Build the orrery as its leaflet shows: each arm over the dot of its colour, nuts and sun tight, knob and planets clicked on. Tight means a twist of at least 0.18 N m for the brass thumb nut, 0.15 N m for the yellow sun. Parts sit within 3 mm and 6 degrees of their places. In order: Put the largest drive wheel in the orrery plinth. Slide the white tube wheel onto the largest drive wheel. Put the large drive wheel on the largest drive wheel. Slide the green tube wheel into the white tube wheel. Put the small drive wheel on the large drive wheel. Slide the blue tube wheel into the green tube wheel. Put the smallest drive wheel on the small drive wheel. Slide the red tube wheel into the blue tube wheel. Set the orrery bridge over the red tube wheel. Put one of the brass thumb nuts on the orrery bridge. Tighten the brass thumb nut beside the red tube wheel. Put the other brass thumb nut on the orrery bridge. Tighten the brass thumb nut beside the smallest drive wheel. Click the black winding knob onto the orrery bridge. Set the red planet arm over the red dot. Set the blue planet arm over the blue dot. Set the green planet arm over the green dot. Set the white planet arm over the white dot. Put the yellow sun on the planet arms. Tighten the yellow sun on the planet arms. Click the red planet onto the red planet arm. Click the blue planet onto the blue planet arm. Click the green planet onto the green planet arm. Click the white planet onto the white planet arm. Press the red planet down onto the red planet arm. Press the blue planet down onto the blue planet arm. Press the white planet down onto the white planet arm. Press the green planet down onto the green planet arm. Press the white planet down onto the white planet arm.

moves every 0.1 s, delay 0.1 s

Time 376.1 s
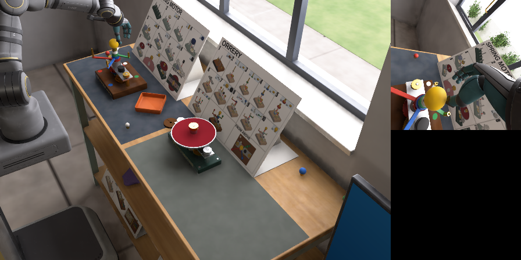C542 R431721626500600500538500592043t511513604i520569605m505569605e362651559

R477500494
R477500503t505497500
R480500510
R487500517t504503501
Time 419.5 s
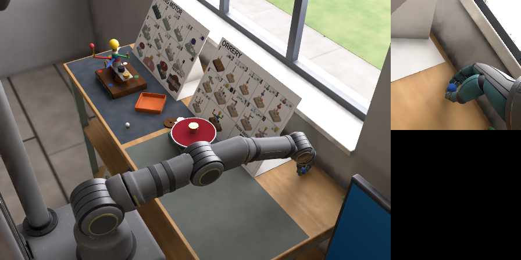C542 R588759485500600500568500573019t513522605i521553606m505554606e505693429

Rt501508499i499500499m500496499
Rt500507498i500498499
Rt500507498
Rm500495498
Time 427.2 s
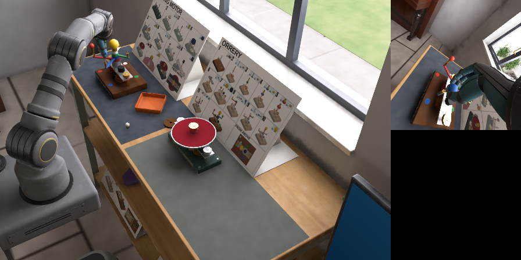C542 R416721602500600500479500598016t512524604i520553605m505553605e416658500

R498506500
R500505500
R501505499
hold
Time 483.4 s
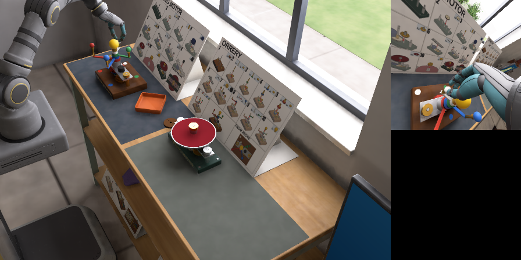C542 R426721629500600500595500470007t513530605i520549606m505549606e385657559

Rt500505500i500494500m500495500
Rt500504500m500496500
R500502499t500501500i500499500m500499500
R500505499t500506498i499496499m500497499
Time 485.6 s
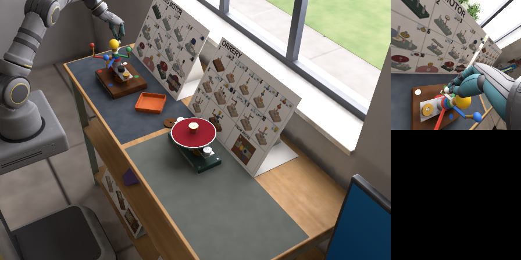C542 R426721630500600500595500470000t513537604i520541605m505542605e385657559

R503476488t500485501i501514501m500514501
R506467477t500481501i501517500m500514501e493477479
R508462465i500515500m500513501
R510461458i499508499
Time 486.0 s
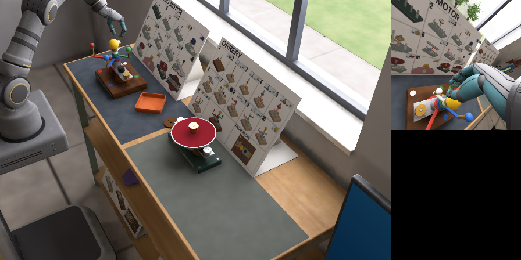C542 R427714626500600501595500470019t513523605i521555606m505555605e384654556

R510465458m500504500
R509473464
R507482473
hold
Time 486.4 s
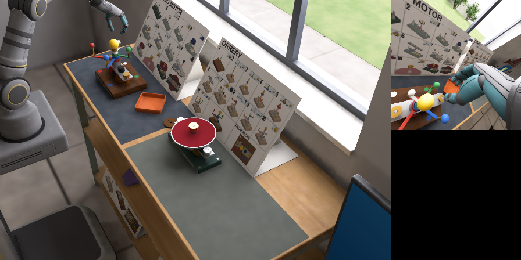C542 R430703613500600501595500470030t513518605i520560605m506560606e381644545

hold
hold
hold
hold
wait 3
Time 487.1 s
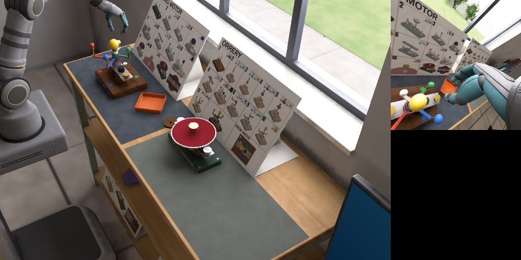C542 R431702611500600500595500470030t513518605i520561605m506560606e380642542

hold
R493502503500497500500
R485505507500494500500
R472511513500488500500
R462517517500484500500
R454523521500480500500
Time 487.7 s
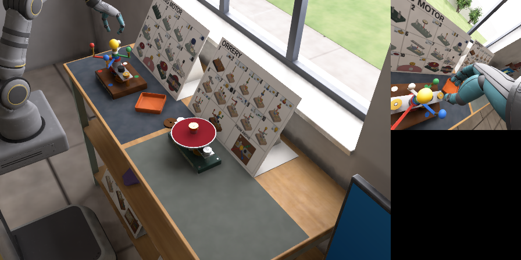C542 R425704613500600500597500477030t513518605i520561605m506560606e379642542

R450527523500479500500
R450530524500479501500
R453530522500481501500
R462527518500484501500
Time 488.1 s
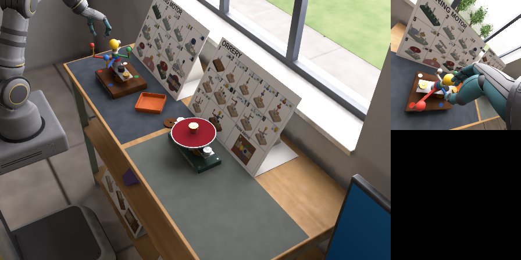C542 R412711620501600500600499497030t513518605i520561605m506560606e376641543

R472522512500488500500
R484515507
hold
hold
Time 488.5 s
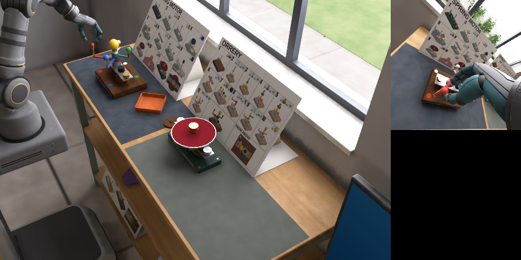C542 R401719625500600500599500513030t513518605i520561605m506560606e375643546

hold
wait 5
R501505499
R502511500
R502516500
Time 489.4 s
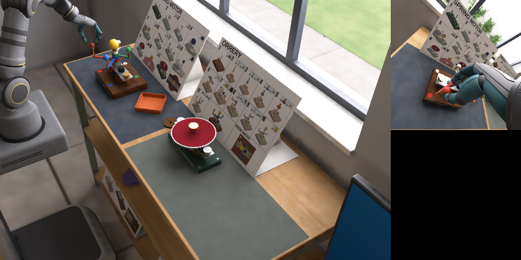C542 R400720625500600500599500513030t513518605i520561605m506560606e375643546

R501516500
R501512499
hold
hold
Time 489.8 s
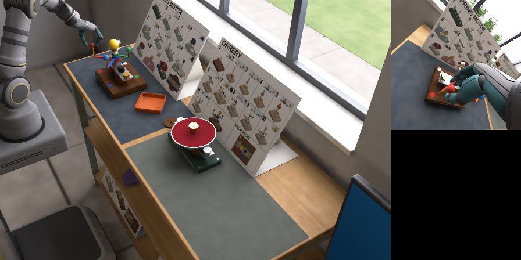C542 R400725625500600500599500513030t513518605i520561605m506560606e376644548

Rt500505500i500498500m500497500
Rt500507500i500496500m500494500
Ri500496500
Rt500505500i500496500m500494500
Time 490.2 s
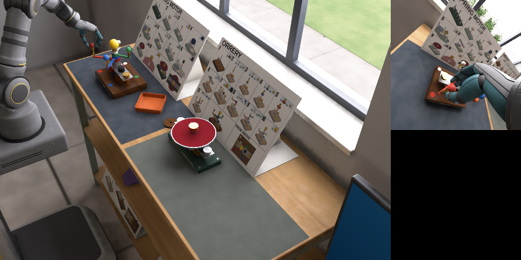C542 R401725625500600500599500513024t513522605i520559605m506558606e376644548

Rt500505500i500496500m500494500
Rt500505500i500496500m500494500
R501500500t500500499i500496500m500498499
Ri500495500
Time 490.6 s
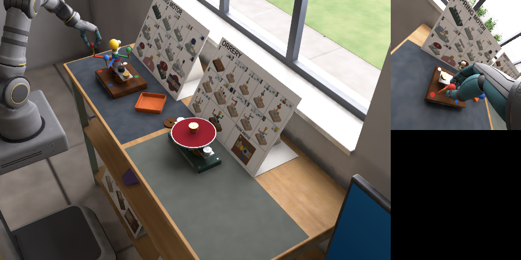C542 R401725625500600500599500513014t513526605i520553605m506552606e376644548

Rt500504499i500500499m500497499
R500500499t500509498i500500499m500496499
Rt501511498i500499500m500495499
Ri499497500
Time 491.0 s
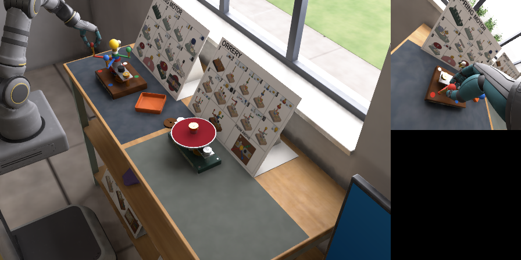C542 R401726625500600500599500513013t513527605i520553605m506551606e376644548

Ri499496499
Rm499494498
hold
hold
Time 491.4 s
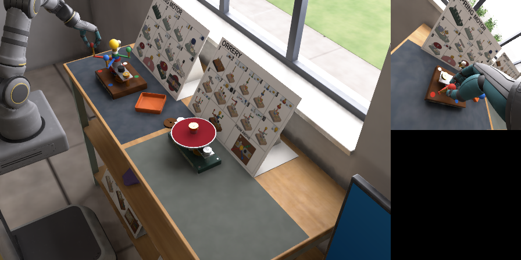C542 R400726625500600500599500513012t513527605i520552605m506551606e376644548

hold
hold
R501500501t500509497
R502500502
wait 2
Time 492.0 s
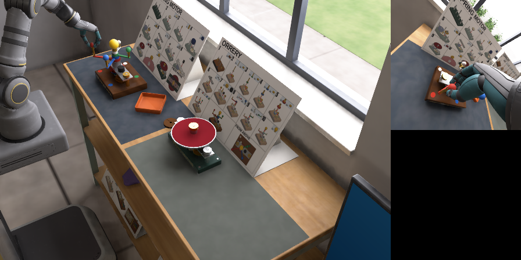C542 R401726626500600500599500513012t513527605i520552605m505550606e376645549

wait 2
Rt500505499i500499500m500498499
Rt500501500i500500501m500499500
Rt500499500i500501500m500501500
Rt500499500i500502500m500502500
Rt500498500m500503500
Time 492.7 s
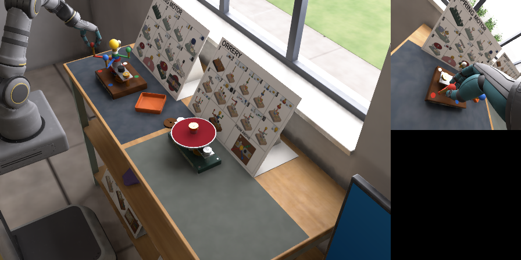C542 R401726626500600500599500513014t513525605i520553606m505551606e376645549

Rt500497500i500503500m500503500
Rt500495500i500506500m500508500
Ri500504500m500506500
Rm500504499
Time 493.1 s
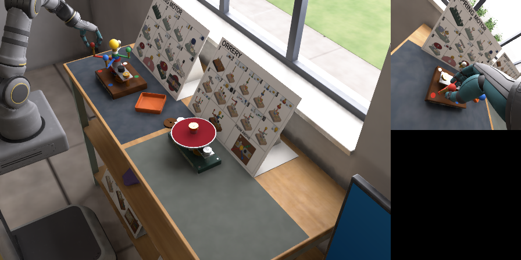C542 R401726626500600500599500513024t513521605i520558606m505557606e376645549

hold
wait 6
R502490498500502500500t500496500i500504500m500503500
R503482496500504500500
R507475490500510500500
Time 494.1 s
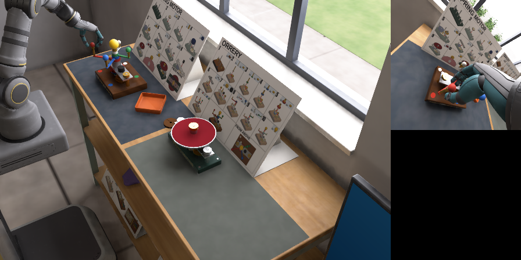C542 R401726626500600500599500512028t513519605i520560606m505560605e376645549

R511475484500515501500i500501500
R515478479500520500500
R517483476500523500500
R517488476500524500500
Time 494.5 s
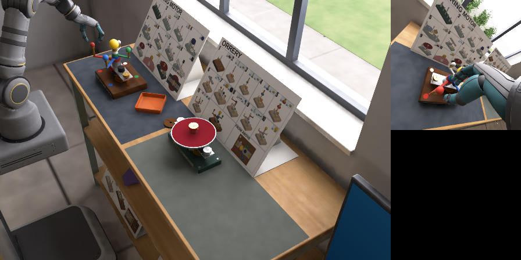C542 R403718622500600500600500499034t513516605i520563606m505562605e375643546

R518491476500525500500
R518494476500525500500
R517496475500525500500
R517499475499524500500
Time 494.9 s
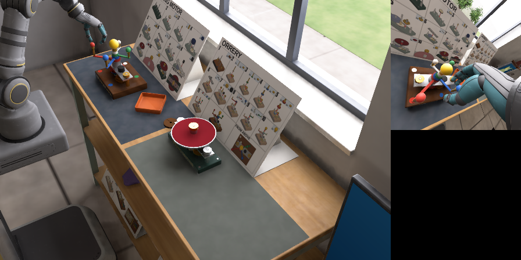C542 R409715615500600501596500472034t513516605i520563606m505562605e376642545

R517501475499524500500
R517504476500524500500
R517507478500523500500
R514511481500519500500
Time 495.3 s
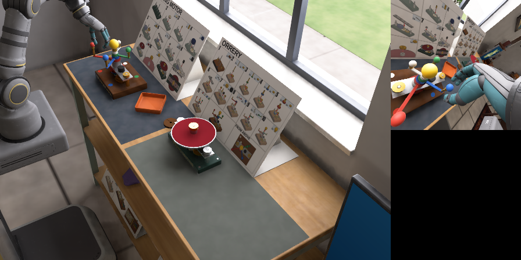C542 R414715607500600500585500448034t513516605i520563606m505562605e377643545

R510513486500514500500
R506511491
R503506495500504500500
hold
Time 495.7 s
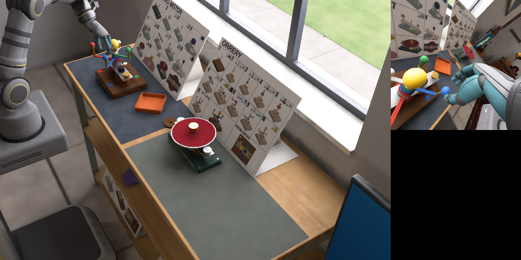C542 R417718602500600500575500434034t513516605i520563606m505562605e380644546

hold
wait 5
R500506499
R500512499
R500516499
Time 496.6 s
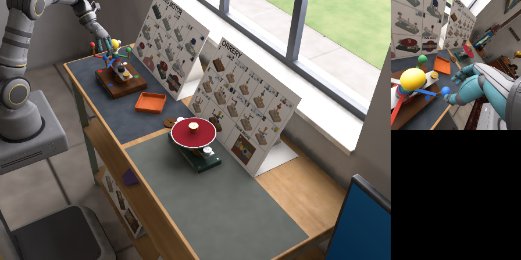C542 R418719602500600500573500432034t513516605i520563606m505562605e380644546

R500516499
R500511499
hold
hold
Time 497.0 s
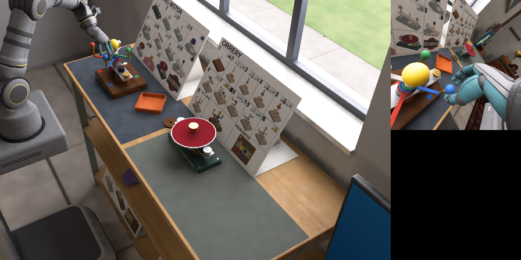C542 R418724601500600500574500432034t513516605i520563606m505562605e381645547

R501500500t500504500i500496500m500497500
R501500500t500507500i500494500m500495500
Ri500494500m500495500
Rt500506500i500494500m500495500
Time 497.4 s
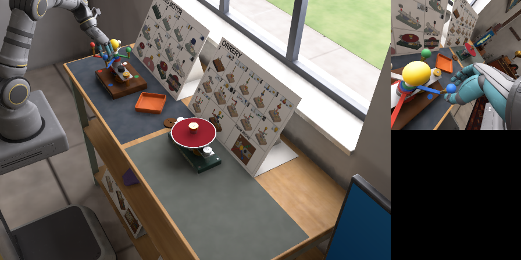C542 R418725602500600500573500432028t513519605i520560606m505560605e381645547

R501500499t500505500i500494500m500495500
Rt500505500i500494500m500495500
Rt500500499i500499500m500497500
Rt500506498i499497499m500499499
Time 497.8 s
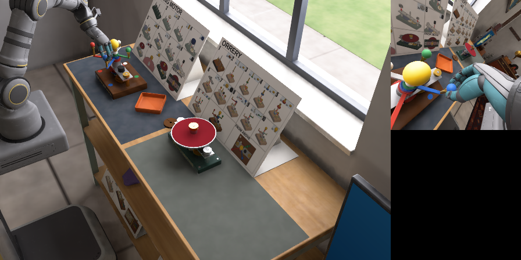C542 R418725601500600500573500432018t513524605i520554606m505555606e381645547

Rt501511497i499495498m500497498
hold
hold
hold
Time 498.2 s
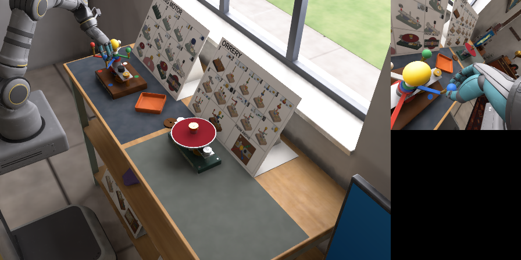C542 R418725602500600500573500432016t513525605i520554606m505554605e381645547

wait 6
R503499499
R505499499
hold
hold
hold
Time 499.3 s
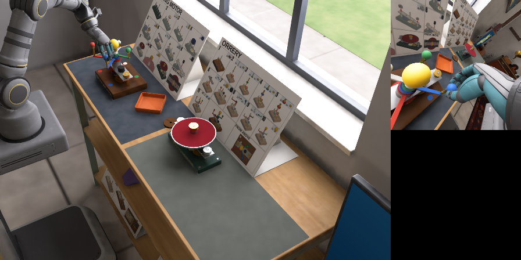C542 R419725601500600500573500432016t513525605i520553606m505554605e381645547

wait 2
R501499499t501507498i499496499m500497499
Rt500502500i500499500m500499500
Rt500499500i500501500m500501500
Rt500499500i500501500
Rt500498500i500502500m500502500
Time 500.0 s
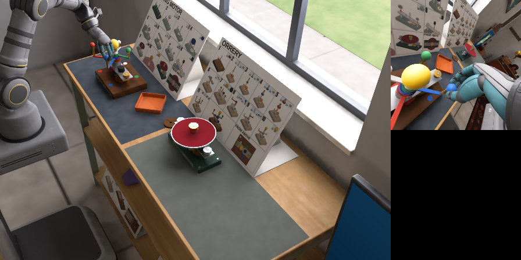C542 R419725601500600500574500432018t512524605i520554606m505555605e381645547

Rt500498500i500503500m500503500
Rt500495500i500506500m500506500
Rm500504500
hold
